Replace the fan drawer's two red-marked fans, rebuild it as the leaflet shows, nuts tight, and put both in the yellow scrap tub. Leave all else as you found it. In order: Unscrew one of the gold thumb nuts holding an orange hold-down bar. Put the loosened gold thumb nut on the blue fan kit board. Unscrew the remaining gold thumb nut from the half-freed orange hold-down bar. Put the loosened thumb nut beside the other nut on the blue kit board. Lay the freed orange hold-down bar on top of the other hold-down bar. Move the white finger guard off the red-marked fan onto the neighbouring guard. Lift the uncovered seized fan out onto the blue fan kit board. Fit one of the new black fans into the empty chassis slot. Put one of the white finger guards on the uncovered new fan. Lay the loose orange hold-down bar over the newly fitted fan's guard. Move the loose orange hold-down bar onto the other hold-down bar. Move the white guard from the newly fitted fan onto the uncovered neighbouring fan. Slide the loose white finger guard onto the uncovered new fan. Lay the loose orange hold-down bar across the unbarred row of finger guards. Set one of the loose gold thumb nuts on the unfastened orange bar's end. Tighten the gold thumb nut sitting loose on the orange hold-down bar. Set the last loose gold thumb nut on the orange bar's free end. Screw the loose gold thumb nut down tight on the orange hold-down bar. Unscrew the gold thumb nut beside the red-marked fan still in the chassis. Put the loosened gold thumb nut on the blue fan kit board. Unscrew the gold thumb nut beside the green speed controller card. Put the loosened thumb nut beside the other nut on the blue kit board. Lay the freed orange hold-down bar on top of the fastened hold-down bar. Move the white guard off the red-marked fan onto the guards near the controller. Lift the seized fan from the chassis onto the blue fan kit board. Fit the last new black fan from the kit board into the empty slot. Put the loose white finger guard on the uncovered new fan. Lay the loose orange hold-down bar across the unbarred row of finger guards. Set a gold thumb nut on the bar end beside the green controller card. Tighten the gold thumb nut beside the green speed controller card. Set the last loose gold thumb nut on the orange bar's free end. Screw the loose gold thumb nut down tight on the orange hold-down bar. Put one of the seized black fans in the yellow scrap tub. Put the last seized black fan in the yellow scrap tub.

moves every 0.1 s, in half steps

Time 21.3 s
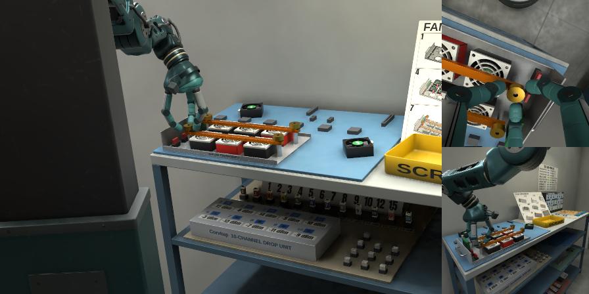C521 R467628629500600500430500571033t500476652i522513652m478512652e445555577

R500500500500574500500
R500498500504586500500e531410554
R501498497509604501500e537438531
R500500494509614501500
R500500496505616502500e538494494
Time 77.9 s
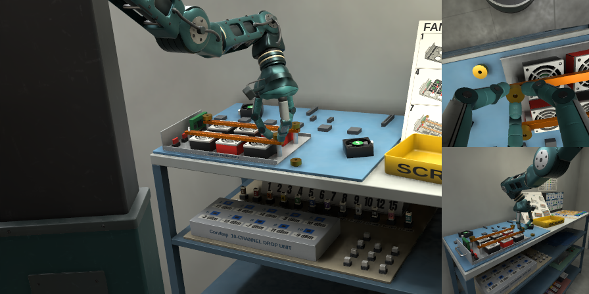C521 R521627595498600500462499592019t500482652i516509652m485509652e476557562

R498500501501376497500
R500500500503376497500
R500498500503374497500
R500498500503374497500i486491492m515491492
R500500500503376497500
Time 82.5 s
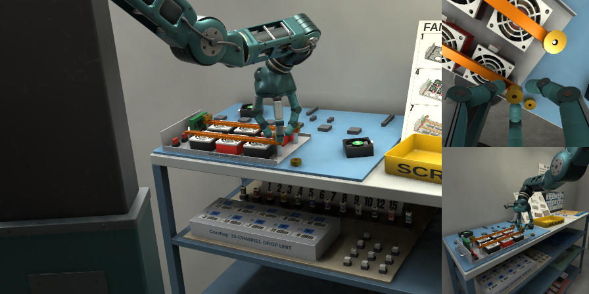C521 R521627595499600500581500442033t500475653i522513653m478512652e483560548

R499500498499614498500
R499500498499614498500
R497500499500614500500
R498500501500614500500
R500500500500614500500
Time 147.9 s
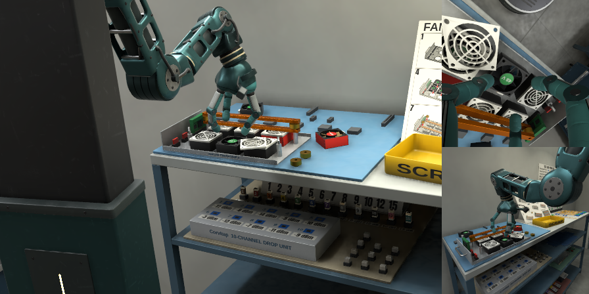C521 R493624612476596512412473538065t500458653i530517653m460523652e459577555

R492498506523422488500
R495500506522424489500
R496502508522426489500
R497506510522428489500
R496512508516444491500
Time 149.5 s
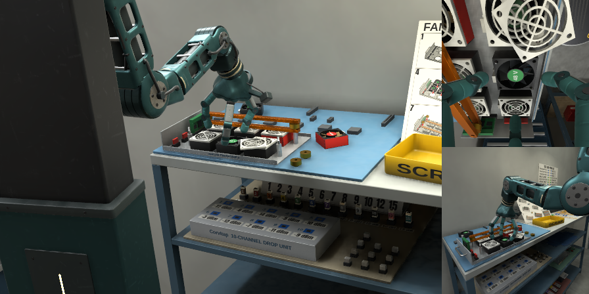C521 R491629614477596515412487454083t500450652i543525652m457525652e453582542

hold
R500488500
R500468500
R500454500
R500454500
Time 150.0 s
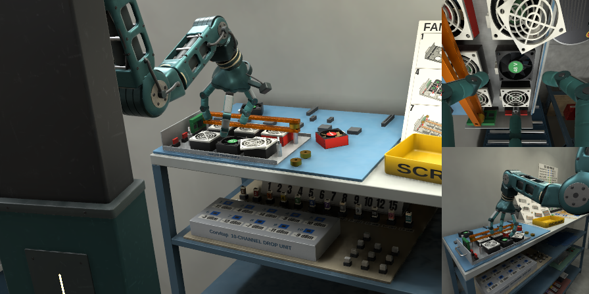C521 R491622614477596515412487454084t500450652i544525653m457525652e454582543

R500466500
R500482500
hold
hold
hold
R476500518t500501501i499499500m501499500
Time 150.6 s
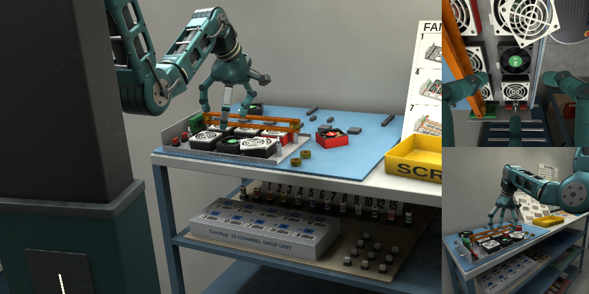C521 R491619614477596515412487454084t500450652i544525653m457525652e455581544

R448502535t500504500i494497499m506497499
R428508547501498502500t500502500i498499500m502499500
R426516548t500503500i497498500m503498500
R446530534t500501500i500500501m499500500
R473542517
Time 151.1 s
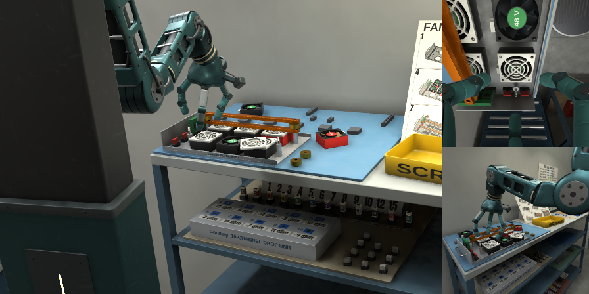C521 R476621624477596515413486453076t500453652i540523652m460523652e451581547

R492532503i501500500m499500500
hold
R502500499500500500500
hold
hold
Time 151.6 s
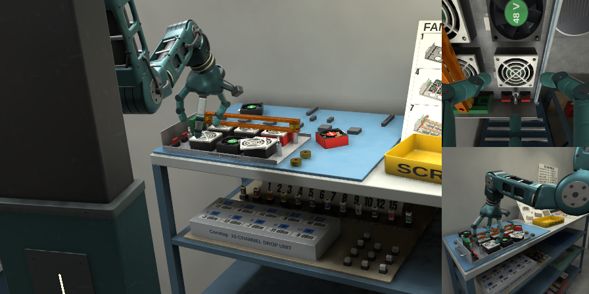C521 R474626625476596515413486453077t500454652i541523653m459523652e451581547

R500510500
R500518500
R499524498
R500520500499502498500
R500514500
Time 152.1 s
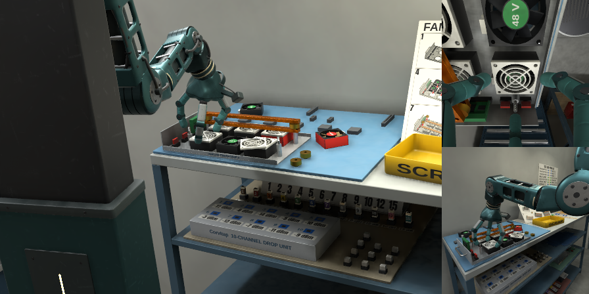C521 R474630625476596515413486453077t500454652i541524653m459523652e450581546

R500504500500500500500
hold
hold
Rt500504500i495497500
hold
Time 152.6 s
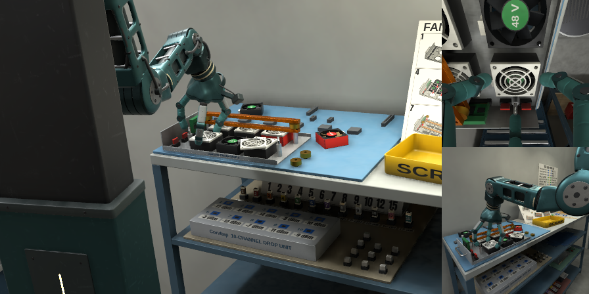C521 R474631624477596515413486453074t500455652i539522653m459523652e450581546

Ri495497500
Ri495497500
Rt500502500i495497499
Ri495497500
Rt500503501
Rt500504501
Rt500505500
Rt500505499
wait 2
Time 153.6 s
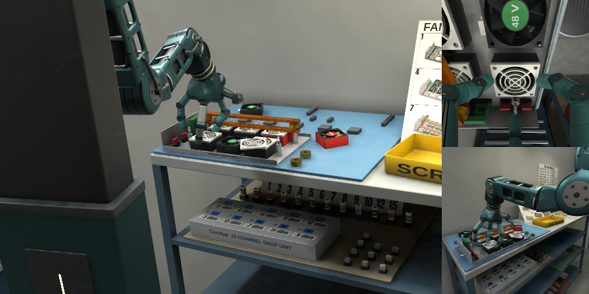C521 R474631624477596515413486453070t500458653i536521653m459523652e450581546

R503480498
R513462493
R533458481
R553470467
R566490458
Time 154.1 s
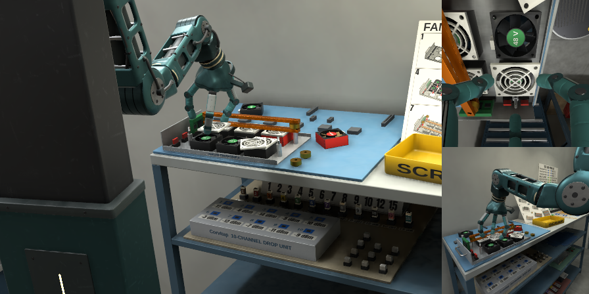C521 R481624621477596515413486453070t500458653i536521654m459523652e452581545

R566506458
R547524469
R523534484
R506526495
hold
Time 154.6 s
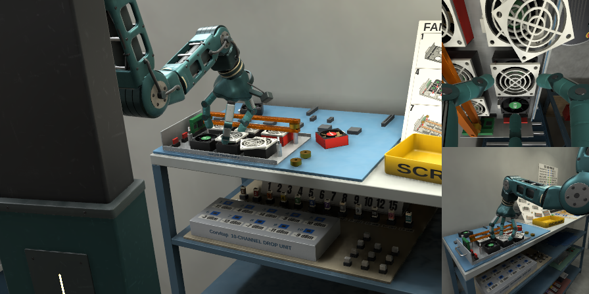C521 R491629614476596514413486453070t500458653i536521654m459523652e454582543

hold
hold
R503500498500500503500
R503502498
R503508498500500503500
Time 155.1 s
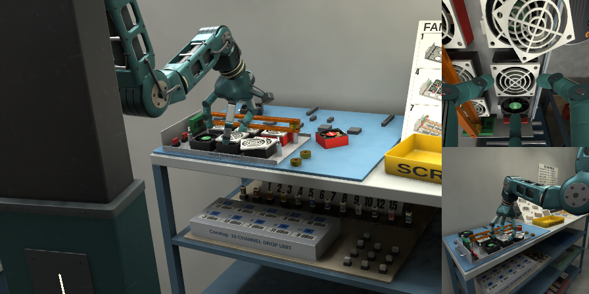C521 R491629614475596514413485453070t500458653i536521654m459523652e454582543

R502512499
R500508500
hold
hold
hold
Rt500492500i506503500
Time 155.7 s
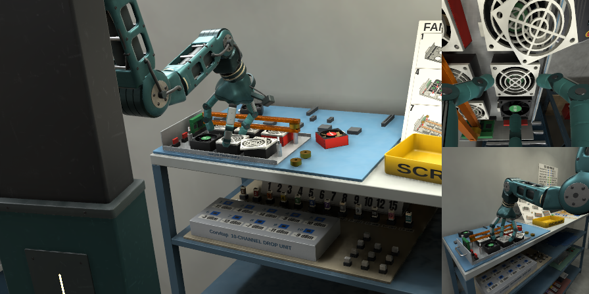C521 R491630614475596514413484453070t500458653i536521654m459523652e454582543

Rt500491500
Rt500490500i507504500
Rt500495500
Rt500501499i501501499
hold
Rt500503500i499499499
hold
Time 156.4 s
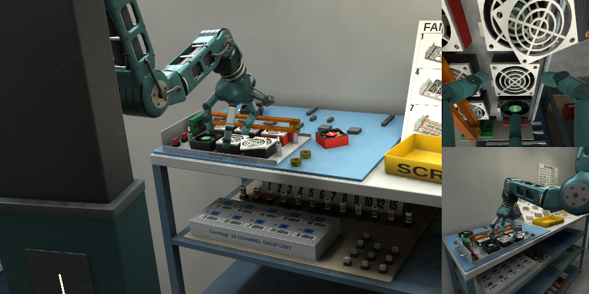C521 R491630614475596514413484453079t500451653i542524653m459523652e454582543

Rt500501500
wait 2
R501478502t500502500i497498500m503498500
R504454505499504498500t500506499i492496499m507496499
R516444518493516493500t500502500i498499500m502499500
R527452535485530489500i501501500m498501500
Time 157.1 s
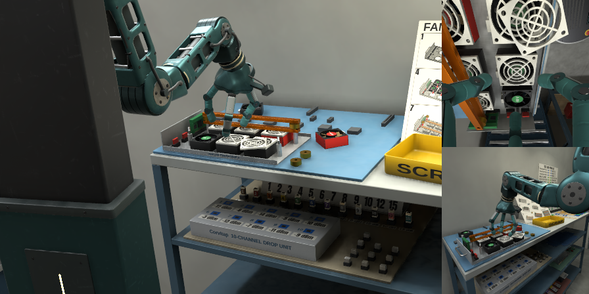C521 R493623615478597514411485458070t500455652i537521652m464521652e455581546

R544470555477548482500t500498501
R555488566472562475500
R549500561478554476500t500499500
R534506544486538481500
R517506520495520489500
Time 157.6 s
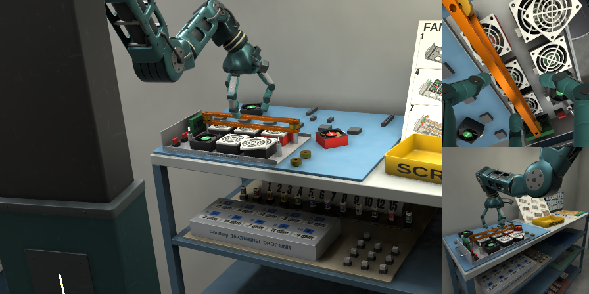C521 R505620629498600500400498502076t500453653i540523652m460523652e462571568

hold
hold
hold
Rm499501501
Rt500495502i505503502m494503502
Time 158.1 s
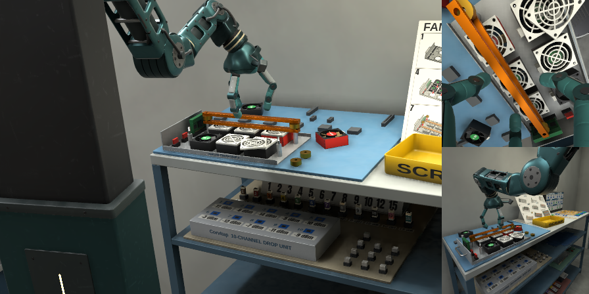C521 R505620629500600500400500505076t500453652i540523652m460523652e462570570

Rt500483503i513508503m487507503
Rt500473502i526515502m476514502
Rt500469498i527516498m476514499
hold
Ri510506497m489507497
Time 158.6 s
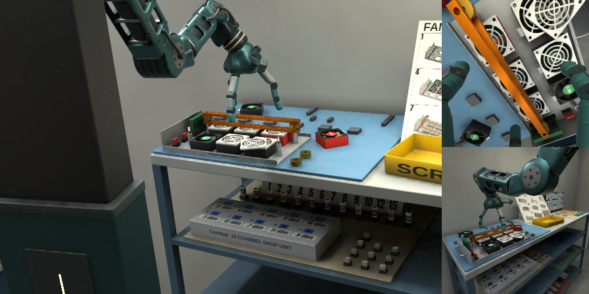C521 R505620629500600500400500505136t500422654i567538654m435537655e462570570

hold
hold
R501510502499498498500t500504500i498499500m502499500
R502520503499496498500t500515500i493496500m507496500
R500526503t500513500i489494500m510494500
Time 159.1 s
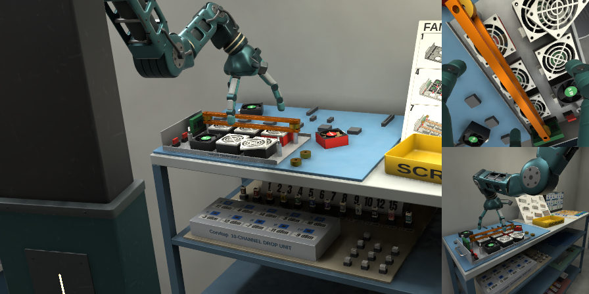C521 R506622630500600500400500503143t500422653i570540653m431540653e462570570

R501524502t500509500i490494500m510494500
R500516500t500505500i490494500m509495500
Rt500504500i490494500m510494500
Rt500504500i490494500m510494500
Rt500505500i490494500m510494500
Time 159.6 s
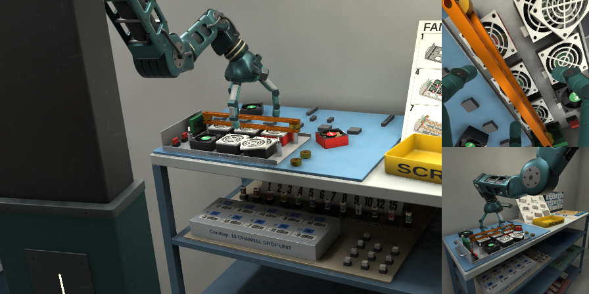C521 R506626630500600500400500503110t500434653i554531653m446531653e462570570

Rt500505500i491495500m507496500
Rt500528499i482489500m519489500
Rt500531500i490494504m518490500
Rt500526499i489494503m517490499
Ri488493502m510494499
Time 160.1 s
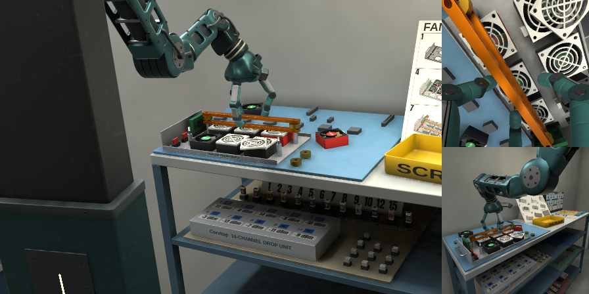C521 R506626630500600500400500503061t500465653i538522655m467519653e462570570

Ri485491500
Ri485491499
Ri484491497
Ri484491496
Ri484491495
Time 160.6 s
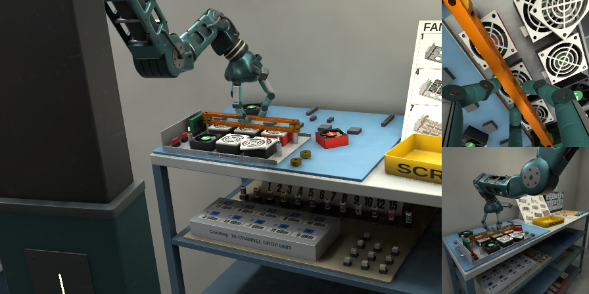C521 R506626630500600500400500503038t500469652i515509654m472516652e462570570

Ri488493496
Ri490494496m501499500
Ri486492493m502499500
Ri483490491m503498501
Rt500501500i482490489m504497500
Rt500502500i481489487m506497500
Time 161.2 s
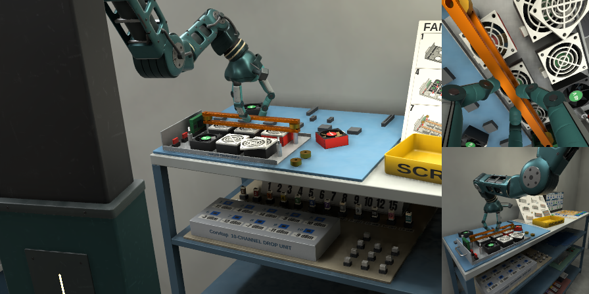C521 R506625630500600500400500503033t500468653i508505653m472516653e462570570

Rt500504500i480489486m507496499
Rt500505500m507496498
hold
hold
R495482494
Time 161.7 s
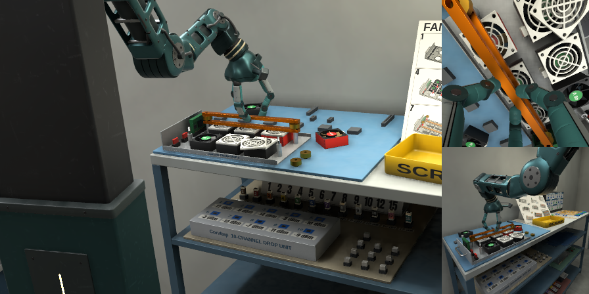C521 R506625630500600500400500503032t500468654i508505653m472516654e462570570

R489464481
R475464459
R462476436500502500500
R454494425
R457508430500502500500
